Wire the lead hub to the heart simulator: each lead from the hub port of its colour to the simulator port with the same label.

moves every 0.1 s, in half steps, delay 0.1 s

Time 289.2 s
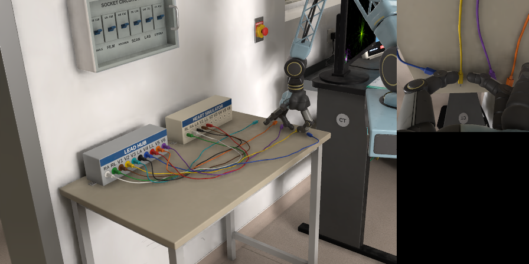C522 R585700713503600507429497570015t500480658i530625657m500518660r470625657e614523681

R503510498
R504508495501500502500
R502504496
R502502499
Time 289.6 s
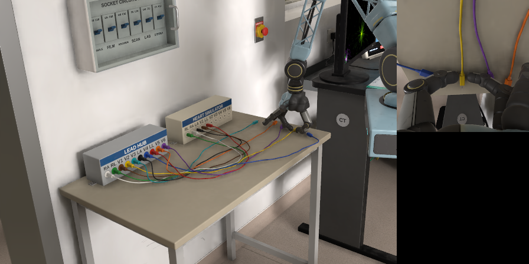C522 R584701714501600509429495570015t500480657i530625657m500518660r470625657e612524681

hold
Rt500502500m500499500
Rt500505501m500495500
hold
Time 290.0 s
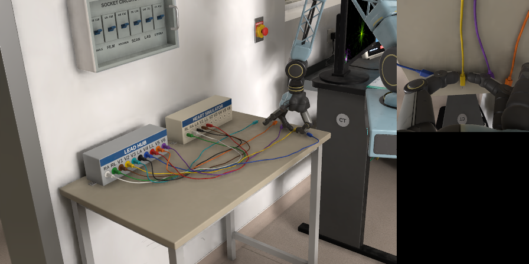C522 R585702713501600509429495570014t500481657i530625657m500518660r470625657e612524681

Rm500495500
Rt500499500m500499499
Rt500501499i500497503m500495497r500497502
Rt500503497i500493506m500492495r500493506
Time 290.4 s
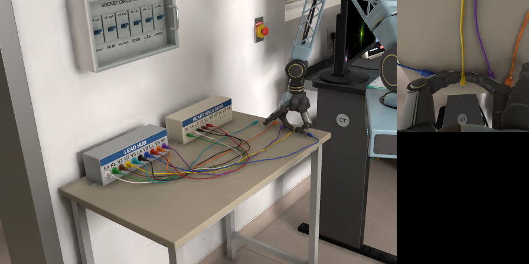C522 R585702713501600509429495570008t500483657i530625657m500515660r470624657e612524681

Ri500493506m500491495r500493506
Rt500505498i500492506r500492506
Ri500492506r500492506
Ri500492506m500492497r500492506
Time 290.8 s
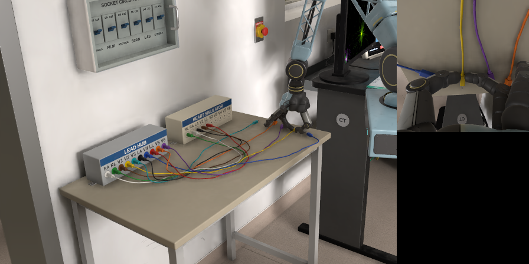C522 R584702714501600509429494570006t500484657i530617664m500513659r470620661e612523681

R502502499499500498500i500492505r500492506
Ri500492505
Rt500505498i500492505m500491496r500492506
Ri500492505
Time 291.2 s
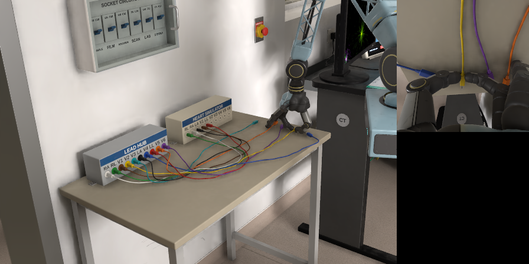C522 R584701714500600510429493570006t500484657i530610668m500513660r470618663e611523680

hold
R501500497t500509495m500485492r500492506
R502492496t500513492m500479487
R501480497i500493504r500492505
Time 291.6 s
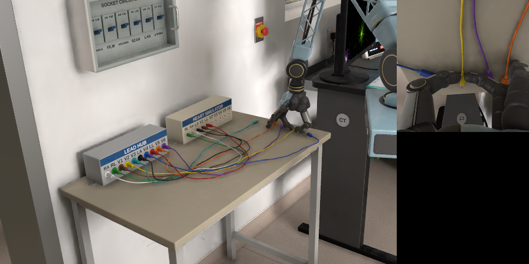C522 R584701714500600510429493570005t500484657i530606671m500513659r470615665e611523680

R494466499498496497500t500513493i500494503m500479487r500492505
R479454502498484501500i500496502r500492505
R457446500499466506500i500496502r500492505
R435452500498450508500i500496502r500492505
